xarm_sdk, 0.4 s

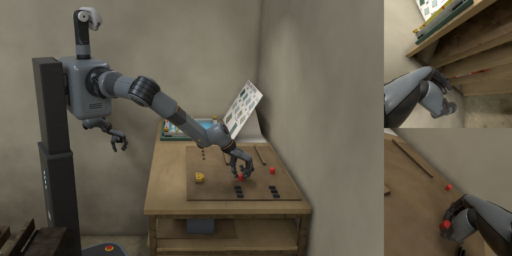R 508 -578 916, 0 0 -100, 93 -38 0, 19, tips 17 29 124, 25 65 124, 6 64 124, -13 40 67. L 289 262 787, 1 0 -100, -100 0 -1, 30, tips 17 -24 124, 26 -70 125, 6 -70 125, -13 -41 66. Base. Camera -429 -1719 1597, 49 81 -31, 86 -52 1
right.set_servo_cartesian([507.7, -577.5, 915.7, -180.0, -0.1, 67.8])
right.set_gripper_position(164)
right.move_thumb(17.2, 29.5, 123.6)
right.move_index(25.2, 65.2, 124.2)
right.move_middle(5.6, 63.8, 124.3)
right.move_ring(-13.1, 40.4, 66.7)
left.set_servo_cartesian([289.4, 261.9, 787.4, -179.7, -0.1, -90.0])
left.set_gripper_position(264)
left.move_thumb(16.5, -23.7, 123.8)
left.move_index(25.6, -70.1, 124.9)
left.move_middle(5.6, -69.9, 124.9)
left.move_ring(-13.1, -40.6, 66.5)
base.move(0.0, 0.0, 0.0)

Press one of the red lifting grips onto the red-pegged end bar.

right.set_servo_cartesian([507.8, -577.6, 915.7, -179.9, -0.1, 67.8])
right.set_gripper_position(120)
right.move_thumb(17.3, 35.0, 122.5)
right.move_index(25.1, 60.5, 125.2)
right.move_middle(5.6, 60.9, 123.8)
right.move_ring(-13.3, 40.4, 66.1)
left.set_servo_cartesian([289.2, 261.7, 787.6, -179.7, -0.1, -90.0])
left.set_gripper_position(265)
left.move_thumb(16.6, -23.5, 123.8)
left.move_index(25.5, -70.1, 124.9)
left.move_middle(5.6, -69.8, 124.4)
left.move_ring(-13.4, -40.7, 66.0)
